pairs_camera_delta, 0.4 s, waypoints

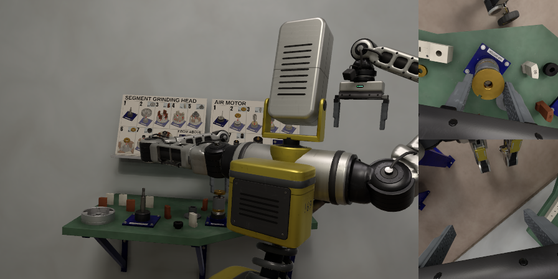R 431 -43 882, -5 100 7, -81 -8 58, 110. L 41 201 1227, -1 100 -6, -95 -3 -30, 49. Base. Camera 418, 5 -100 -7

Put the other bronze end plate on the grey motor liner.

R: position x=+0 y=+0 z=+0 | L: position x=+0 y=+4 z=+0 rotation rx=+0.0 ry=-0.1 rz=+0.0 grip=-10 | base forward=+0 left=+0 turn_left=+0.0
